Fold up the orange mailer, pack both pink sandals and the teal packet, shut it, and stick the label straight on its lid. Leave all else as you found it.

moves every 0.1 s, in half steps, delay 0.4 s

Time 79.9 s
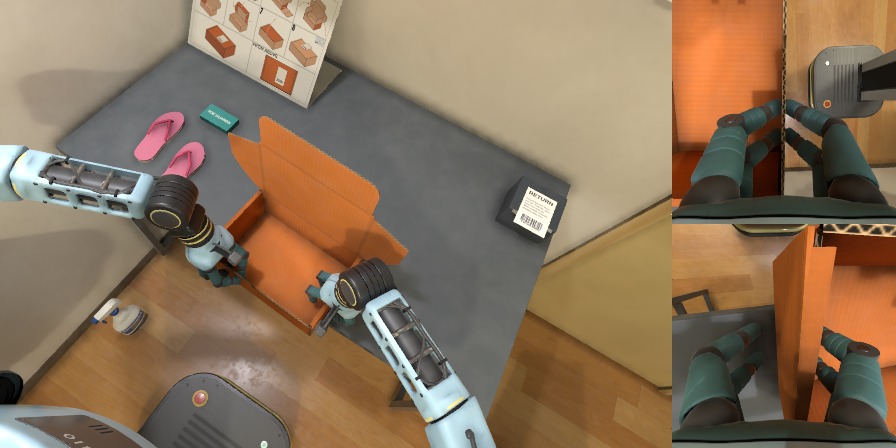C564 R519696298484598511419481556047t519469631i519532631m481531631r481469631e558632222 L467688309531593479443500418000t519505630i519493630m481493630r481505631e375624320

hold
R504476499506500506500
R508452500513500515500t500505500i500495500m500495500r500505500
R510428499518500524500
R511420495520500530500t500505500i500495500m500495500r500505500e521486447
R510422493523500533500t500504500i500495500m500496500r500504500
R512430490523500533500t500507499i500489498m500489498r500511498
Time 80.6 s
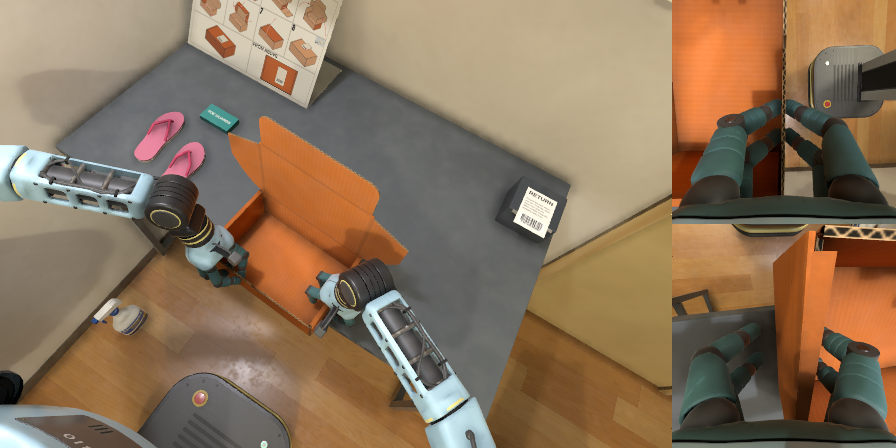C564 R519696298483598511420480556047t519469631i519532631m481531631r481469631e558632222 L467688309531593479443500418000t519505630i519493630m481493630r481505631e375624320

R517454486520500530500t500501500i500498500m500498500r500502500
R522478483515500522500
R519502486
R512516490 Lt500474484i500541462m500535474
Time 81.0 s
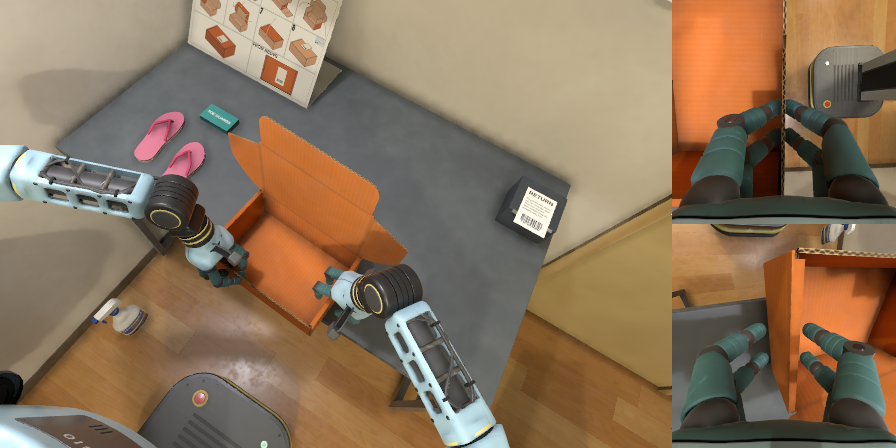C564 R520684298470593521424463553036t519475631i519526631m481526631r481474631e562630214 L467688309531593479443500418000t519505630i519493630m481493630r481505631e375624320

R503524495
R499530498r500499500
R497530499
R499528498500500500500
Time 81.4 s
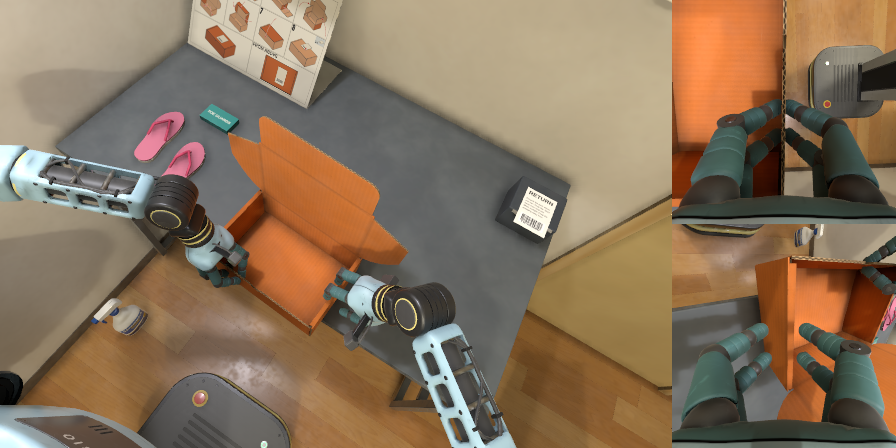C564 R523678296457585530430448549032t519476631i519524631m481523631r481477631e564631205 L467688309531593479443500418000t519505630i519493630m481493630r481505631e375624320

R499526498i500498500
Ri500496500
Ri500493500m500494500
Ri500491499m500491499
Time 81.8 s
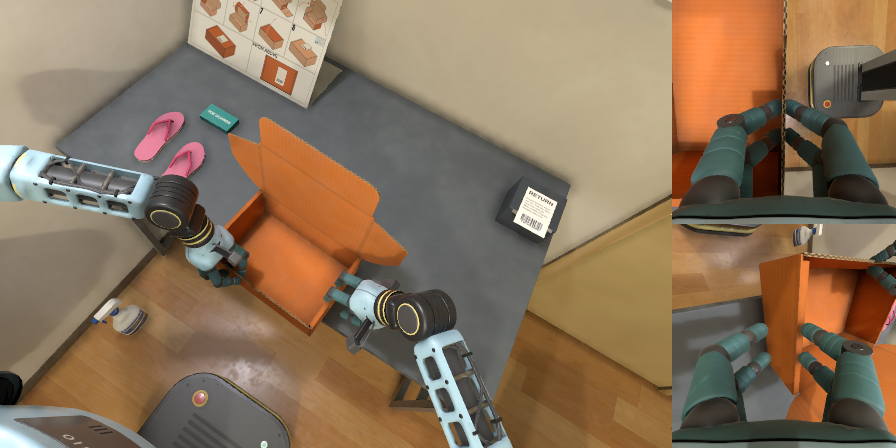C564 R523681296456584531431446548034t519476631i519526631m481526631r481476631e564633204 L467688309531593479443500418000t519505630i519493630m481493630r481505631e375624320

Ri500491499m500491499
Ri500490499m500491499
R499490498i500490499m500491499
R494468500i500490498m500491498
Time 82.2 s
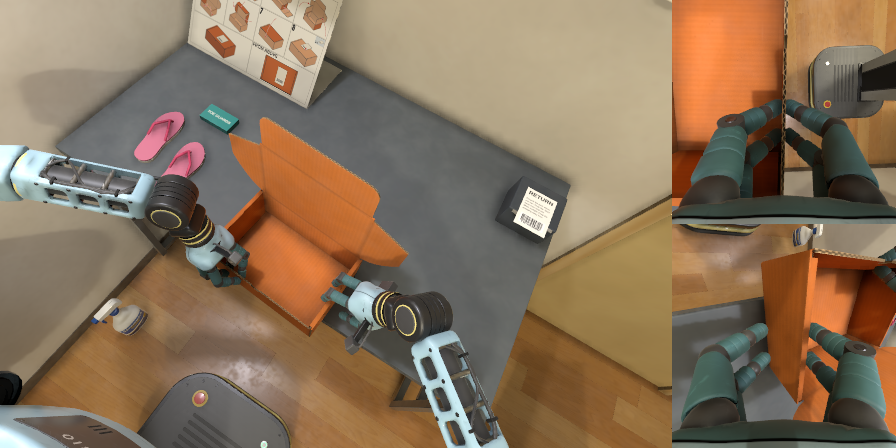C564 R523684296456584531431446548038t519476631i519530632m481529632r481476631e564634204 L468688309531593479443500418000t519505630i519493630m481493630r481505631e375624320

R495456497500502500500i500490498m500491498
R504458492i500491498m500492498
R507478487m500498499
R508500491i500503500m500504501
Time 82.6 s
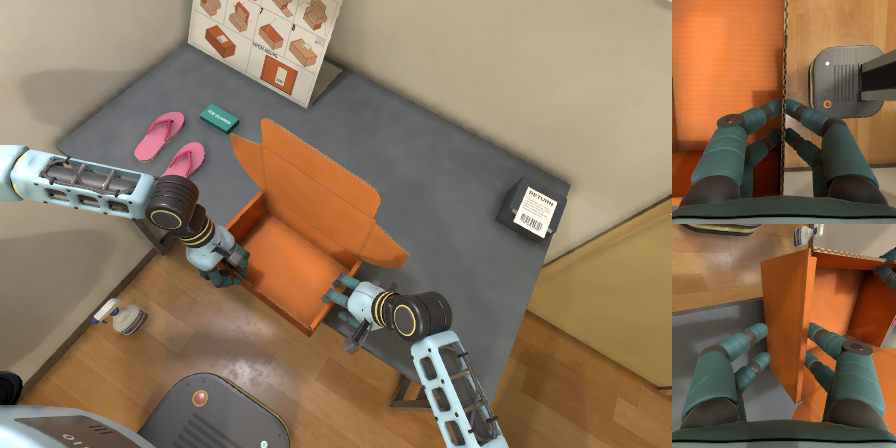C564 R523684296456584531431446548035t519476631i519527632m481527632r481476631e564634204 L468688309531593479443500418000t519505630i519493630m481493630r481505631e375624320

R505518494i500506501
R501528497i500506501m500505501
R499530498e499502504
R497528499i500502500e499502504
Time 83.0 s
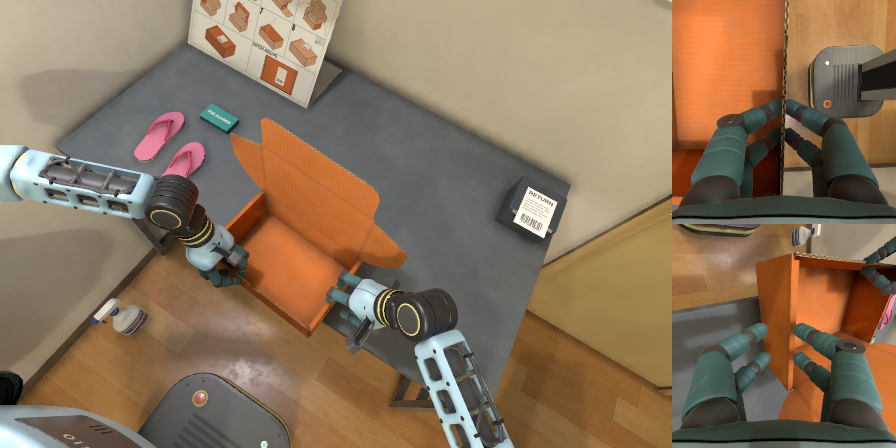C564 R523678295456585531431447549026t519476631i519518630m481518630r481476631e564632203 L467688309531593479443500418000t519506630i519493630m481492630r481505631e375624320

R499526498
hold
Rm500497500
Ri500496501m500495500
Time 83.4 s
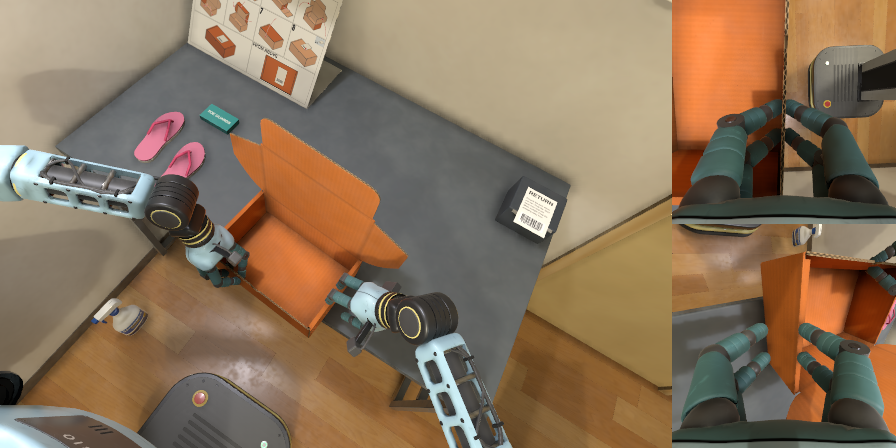C564 R524681295456584531431446549032t519476631i519524631m481524631r481476631e564633203 L467688309531593479443500418000t519506630i519493630m481492630r481505631e375624320

Ri500495501m500494500
Ri500494501m500493500
R494516502i500493501
R494492502m500492500
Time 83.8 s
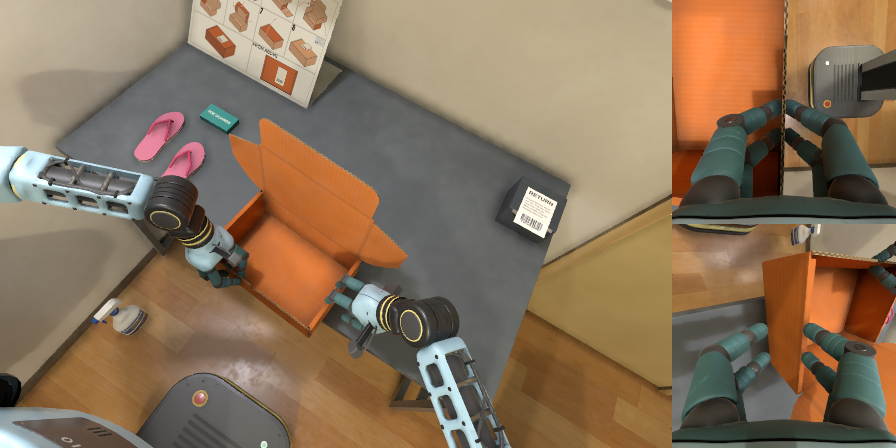C564 R524682295455583532432445548036t519476631i519528630m481528631r481476631e564633202 L467688309531593479443500418000t519505630i519493630m481492630r481505631e375624320

R497460499496504495500t500505500i500498500m500498500r500505500 Lt500474483r500463470
R514424485497516499500i500501500m500501500
R533392465503530501500t500505500
R537388430506542506500t500505500i500503500m500503500r500505500
R533402410511548507500t500504500r500505500
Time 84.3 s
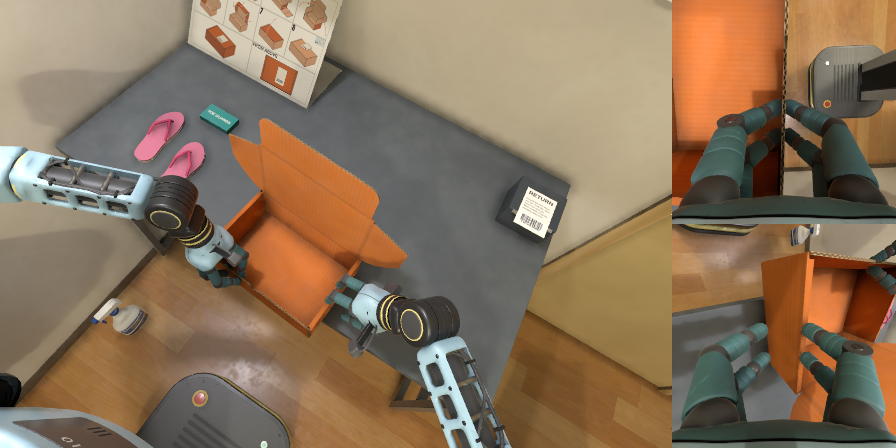C564 R524681295455583532432445548034t519476631i519525631m481526631r481476631e564633202 L467688309531593479443500418000t519505630i519493630m481492630r481505631e375624320

R554430437514550510500t500506498i500487497m500488497r500510497
R581456485519550513500t500501500i500495500m500495500r500502500
R608480538519544513500t500501500i500492500m500492500r500502500
R619494568518540511500t500512496i500484495m500484495r500517493
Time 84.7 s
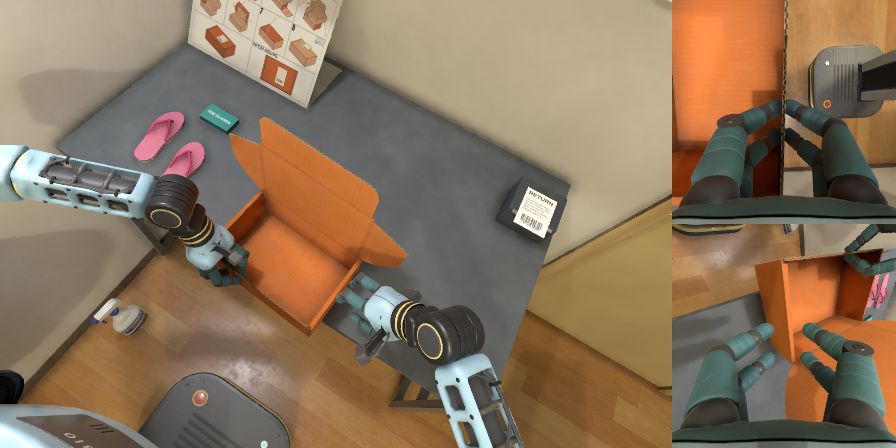C564 R529666289460583540441444558029t519483631i519527631m481527631r481482631e565628195 L467688309531593479443500418000t519505630i519493630m481493630r481505631e375624320

R622498584516536510500t500500501i500497501m500497501r500498501e507506542
R616498584515534508500i500498501m500498501e507502550
R583498560512524505500e505502542
R546500534i500501501
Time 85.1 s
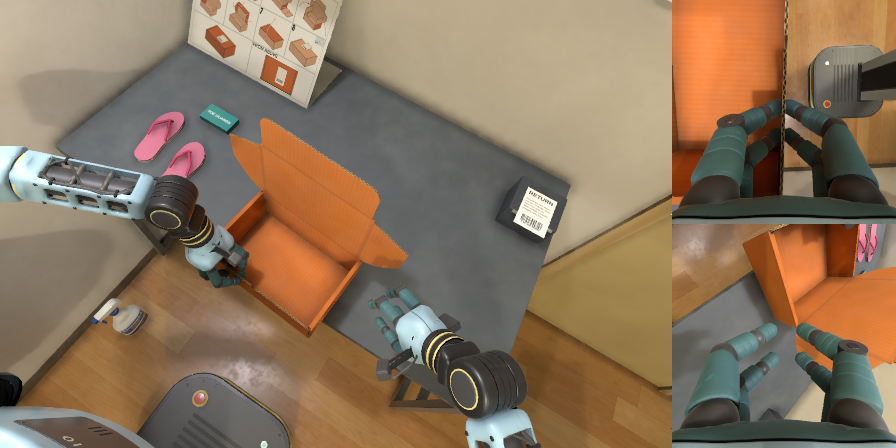C564 R542659287468576557462434565018t519486630i519519631m481520630r481487630e564626180 L467687309530593479443500418000t519506630i519493630m481492630r481505631e375624320

hold
hold
hold
hold
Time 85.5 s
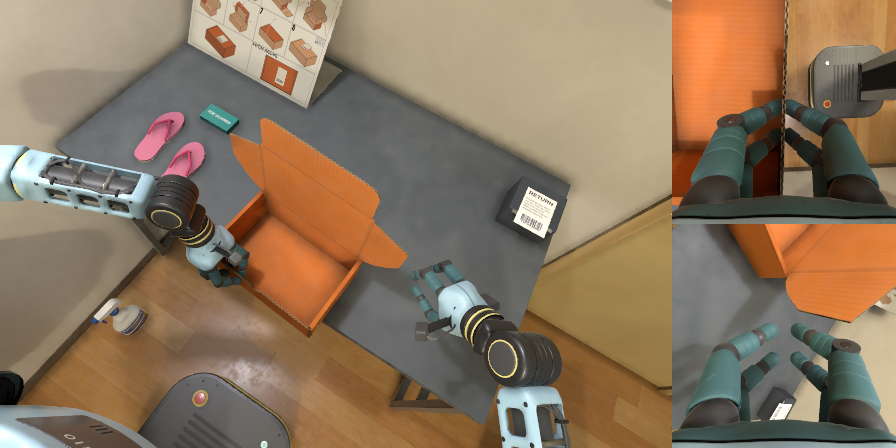C564 R559659300475570567476428566013t519486631i519515631m481515631r481486631e565627186 L468688309530593479443500418000t519506630i519493630m481492630r481505631e375624320

hold
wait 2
R497498499
hold
Lt500474482i500541461
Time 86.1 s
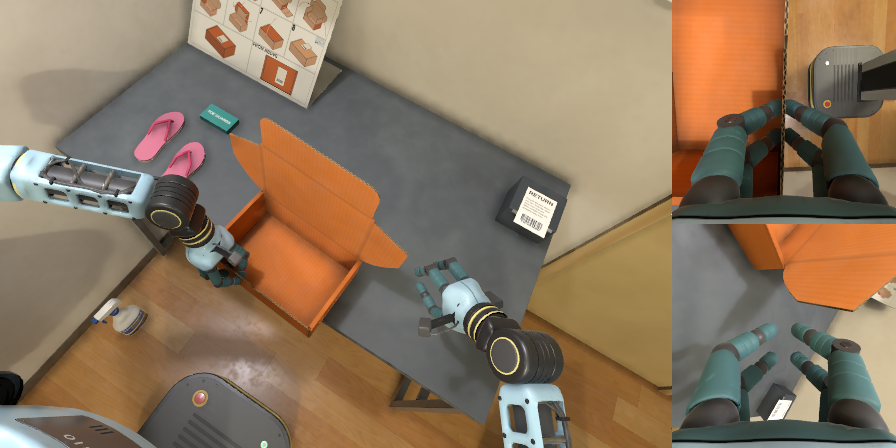C564 R560659301476569568477428565014t519486631i519515631m481515631r481485631e565627187 L467688309530593479443500418000t519505630i519493630m481492630r481505631e375624320

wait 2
B503500500
B512500500
B525500501
B537500501
B547500501
B552500501
B554500501
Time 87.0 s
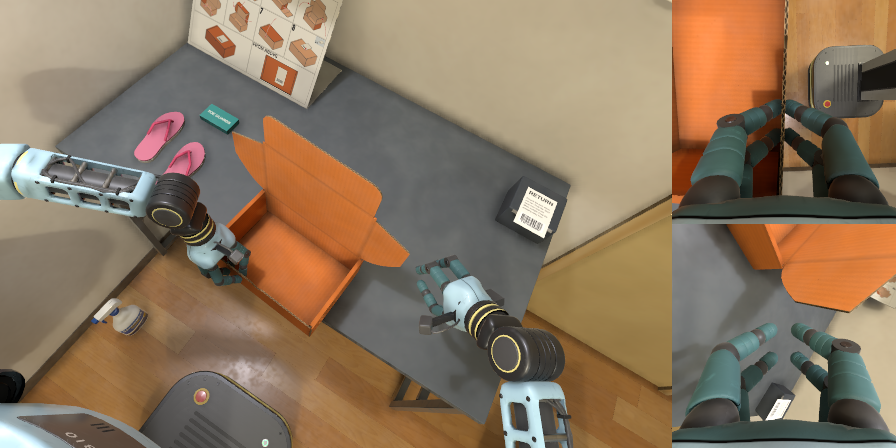C564 R561658302476569568477427565014t519486631i519515631m481515631r481485631e566627189 L469687311531593479443500418000t519505630i519493630m481492630r481505631e376624321

B551500501
B546500501
B536500501
B525500501
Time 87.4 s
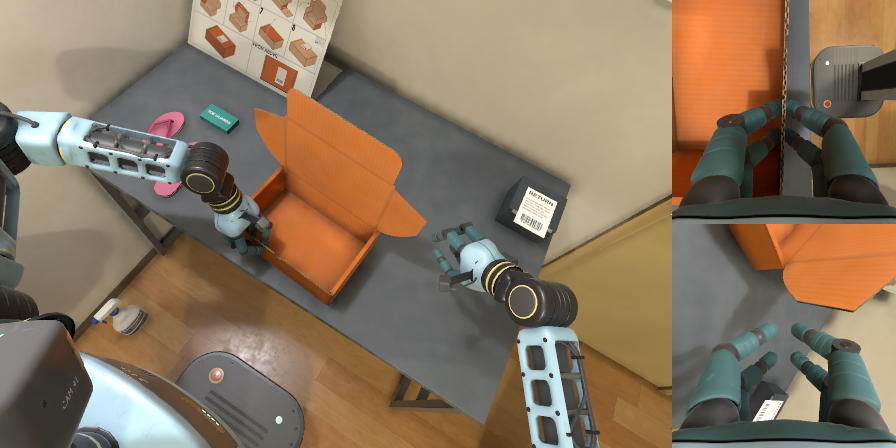C564 R572659321476569568477428565014t519486631i519515631m481515631r481485631e575627204 L479688328530593479444500417000t519505630i519494630m481492630r481505631e385624336

B511500501
hold
hold
hold
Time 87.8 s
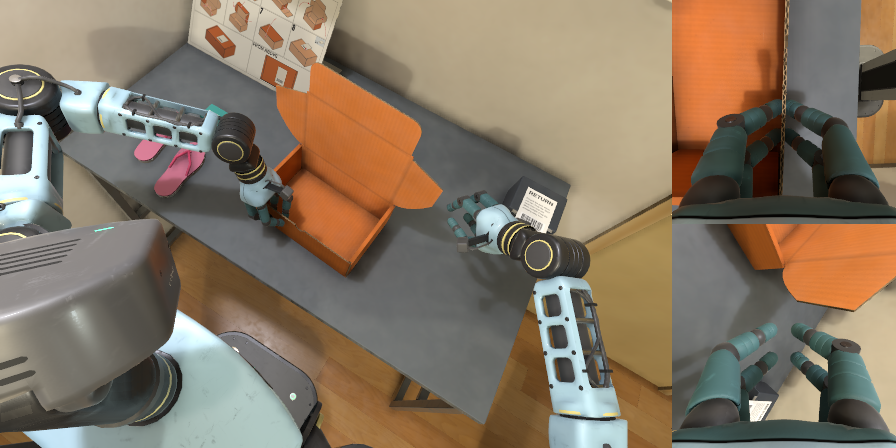C564 R581659336475569568476428565014t519486631i519515631m481515631r481485631e585627221 L488688344530593479444500417000t519506630i519494630m481492630r481505631e394624352

hold
hold
hold
hold
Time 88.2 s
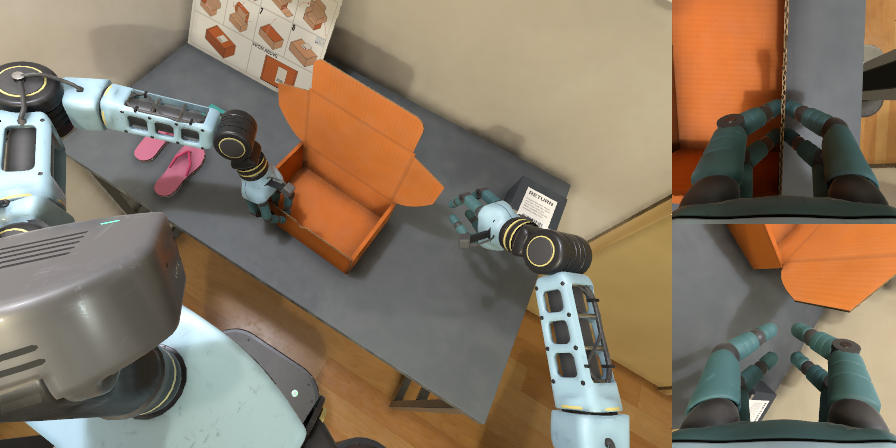C564 R581658336476569568476428565014t519486631i519515631m481515631r481485631e587627223 L488687344531593479444500417000t519505630i519493630m481492630r481505631e396624355

R504496513 L497504499
R508496533500502500500 L499510498
R484496551
R453496552
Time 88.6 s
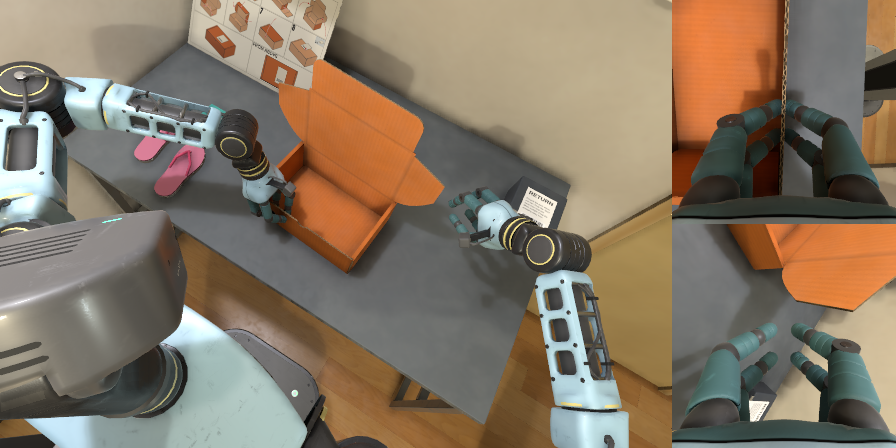C564 R581659337475569568476428565014t519486631i519515631m481515631r481485631e587627223 L488688344530593479444500417000t519505630i519493630m481492630r481505631e396624355

R426498525
R417498490
R424502457
R432504443500502500500
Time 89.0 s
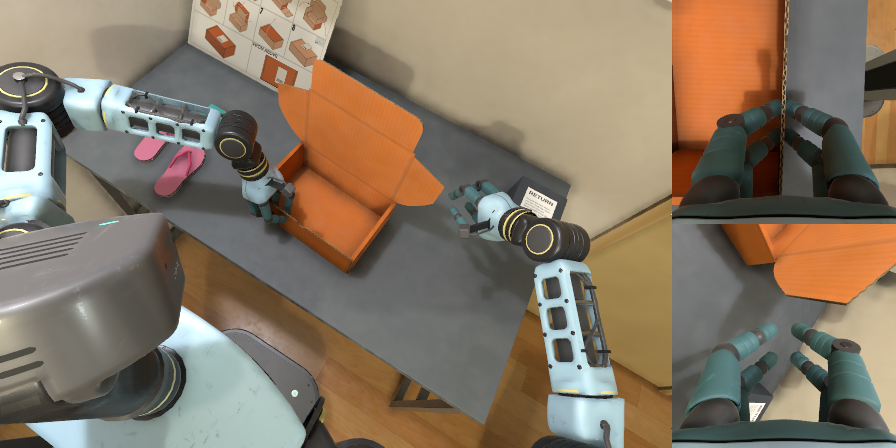C564 R581658342476569568477428565014t519486631i519515631m481515631r481485631e587627228 L488688344531593479444500417000t519505630i519494630m481493630r481505631e396624355

R435508445500510500500 L499510498
R432508456498518501500
R429504472498528501500t500499499
R426498489498532501500e502492514
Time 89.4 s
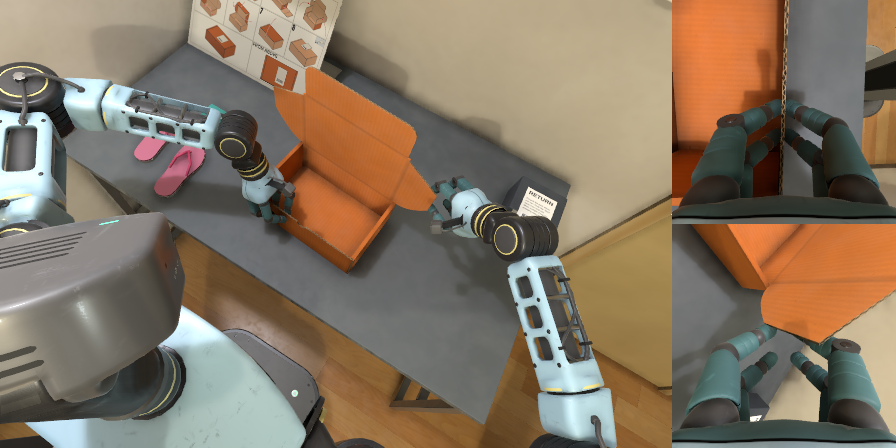C564 R569658341477569568477428565014t519485631i519515631m481515631r481485631e587627228 L488688344531593479444500417000t519505630i519494630m481493630r481505631e396624355

R423494507500538500500e503488545
R422490524501546502500e501492579 Le503506503
R425488542501560502500
R430486557501574502500t500500501
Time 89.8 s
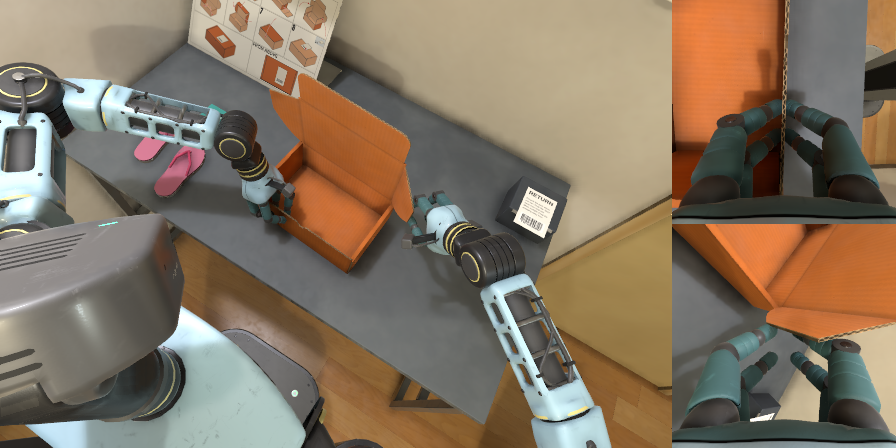C564 R558659334484570570484428568014t518485631i519515631m481515631r481485631e587627222 L488688344531593479444500417000t519506630i519494630m481493630r481505631e396624355

R439486573502586499500i500503501
R448490583502594499500
R463494589502594499500
R480500590502588499500i500504501e398492665
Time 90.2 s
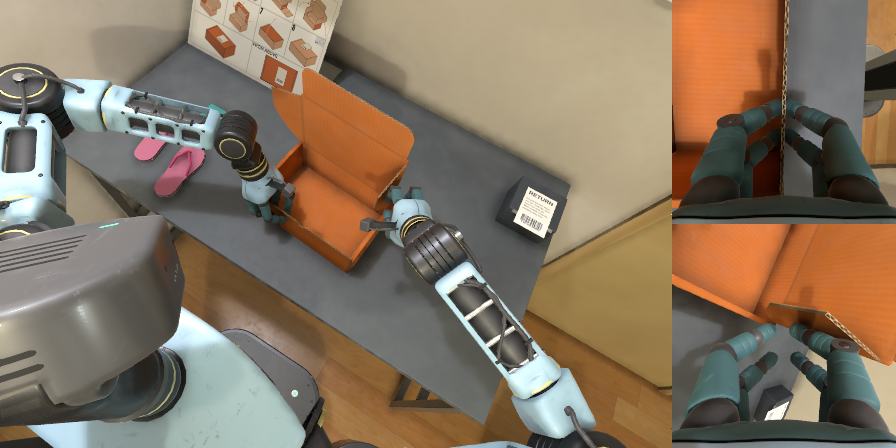C564 R547658337503570571503429570013t519484630i519513631m481515631r481485631e587626232 L488688344531593480444500417000t519505630i519494630m481493630r481505631e396624355

R496504581501572497500e407492621
R508508567501554497500i500504501
R509506543501532497500i500504501
R503504516 L499508498
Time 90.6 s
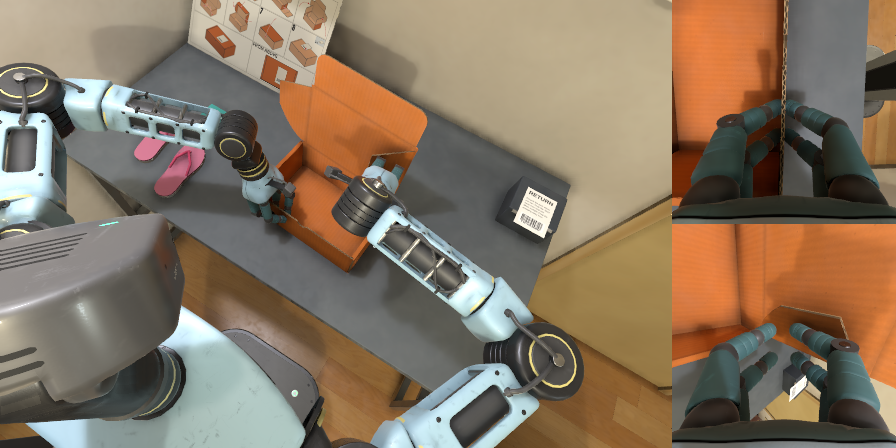C564 R540657350536570561536429560013t519484631i519513631m481515631r481485631e578625262 L488688344531593480444500417000t519505630i519494630m481493630r481505631e396624355

R480498469502492499500 L499506498
R457492423500476500500 L499502498t500480489i500535473m500528483r500470480
R444488385500476500500e542498460 Lt500493497i500514493m500510496r500489495
R440486366499484503500t500494500i500509501m500506500r500494500e536482460 L497500499t500501500i500499500m500499500r500501500
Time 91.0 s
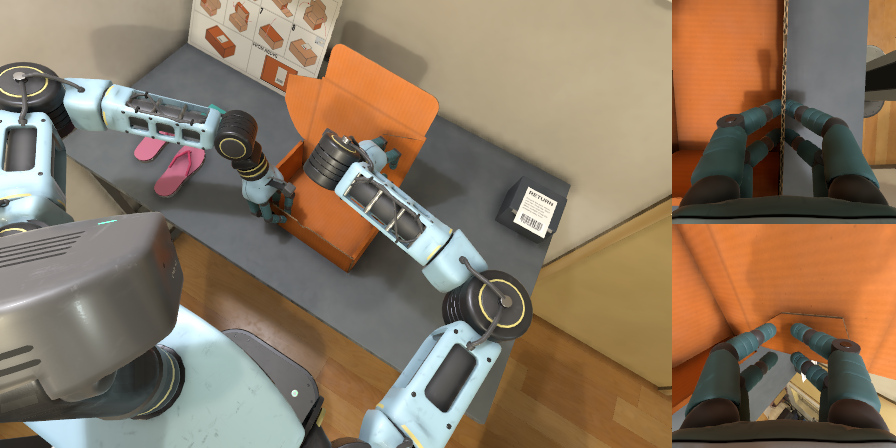C564 R541658360553570548551428547014t519484631i519515631m481515631r481485631e565624278 L488688345531593480444500417000t519505630i519493630m481493630r481505631e396624355

R444498367492490515500t500492500i500512500m500508500r500492500e532470461 Lt500503500i500497500m500497500r500503500
R448514378482488531500e536480453 Lt500505500i500495500m500495500r500505500
R458532406470484551500i500503500e546504438 L499502498t500513500i500488500m500488500r500514499
R467546433464478566500i500498500 L499498498
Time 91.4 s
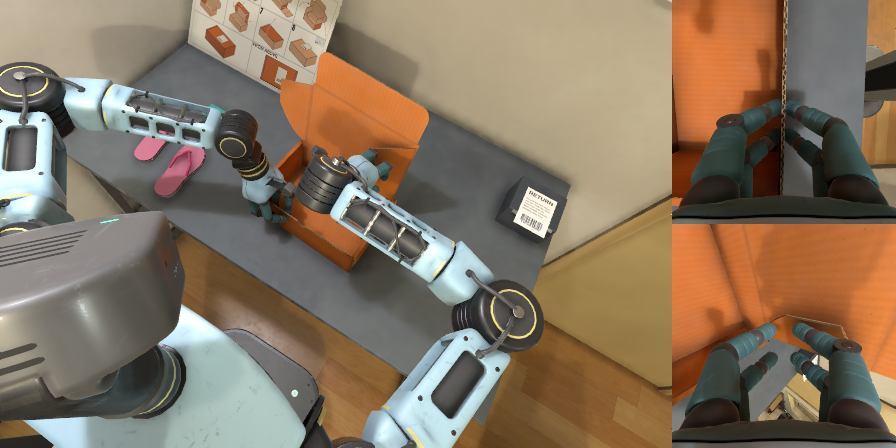C564 R534657349549569554547428551017t519484631i519517631m481515631r481485631e568625275 L488688345531593479444500417000t519506630i519493631m481492631r481506631e396624355

R475554451458476576500i500496500e547562421 L496480501t500507501i500493500m500494500r500509500
R476560461460474579500e535574424 L487460506r500503500
R475566468462476579500 L477432513
R473574475465478571500 L466410525503504497500t500495500i500504500m500505500r500496500
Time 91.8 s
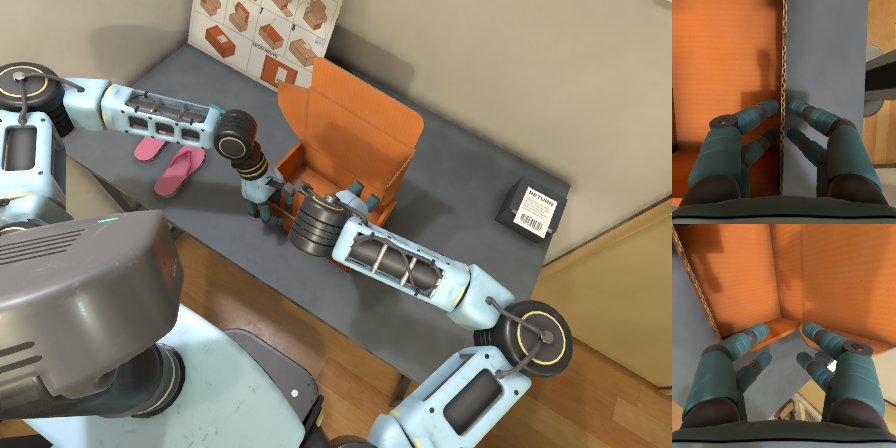C564 R526660331532581550554441560034t519477631i519527632m481523631r481477631e574622268 L488688345531593479444500417015t519516630i519484631m481484631r481514631e396624355

R470584490474484552500 L450404547512514492500
R468592504487490531500t500506500i500494500m500495500r500505500 L436410570522524483500i500504500r500496500
R473580513 L423424591530534476500t500493498i500510497m500510497r500490497
R478562511499498504500t500506500i500494500r500505500 L419434603537540472500t500499500i500501500m500501500r500499500
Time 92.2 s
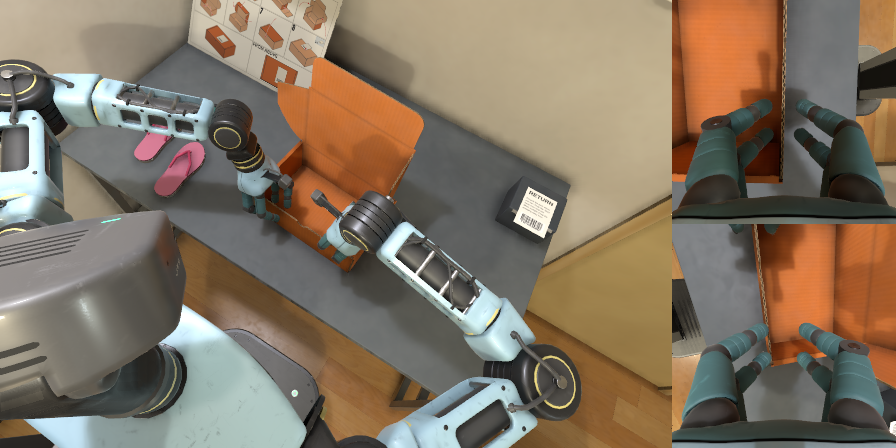C564 R521670325488594531561482577031t519476631i519523631m481523631r481477631e581632256 L486681346531593479444500417023t519520631i519480631m481480631r481520631e393622354

R487536506t500506500i500494500m500495500r500505500 L427444615542546468500t500501501
R494520502t500506500i500494500r500505500 L444452624546548467500t500503501
Rt500506500i500494500m500496500r500505500 L470466635546550467500
Rt500506500i500494500m500496500r500505500 L497478639546548467500e511500507
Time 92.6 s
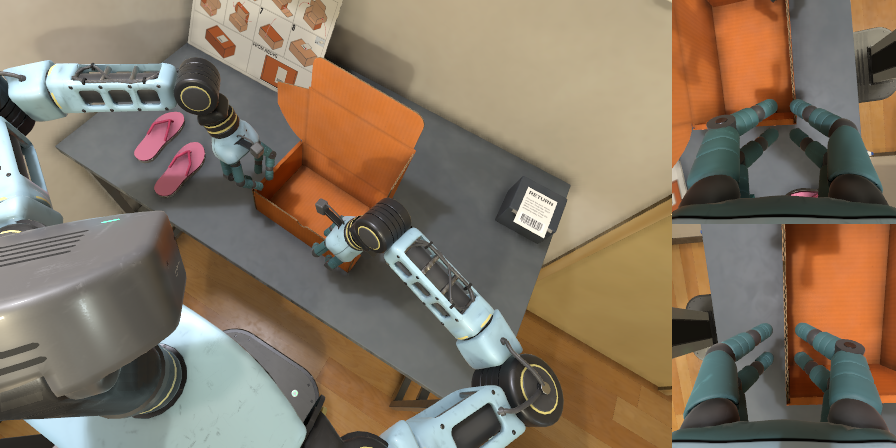C564 R516684325470593522558500581021t519482631i519519632m481519631r481481631e580641253 L476667358538591486434516426009t519512630i519487630m481488630r481513630e383620348

Rt500506500i500494500m500496500r500505500 L519488643546548467500
Rt500506499i500494499m500496500r500505500 L535496642546546465500
Ri500499499m500496500r500505500 L542500642544544466500
Rt500501499m500496500r500505500 L544502635542540468500
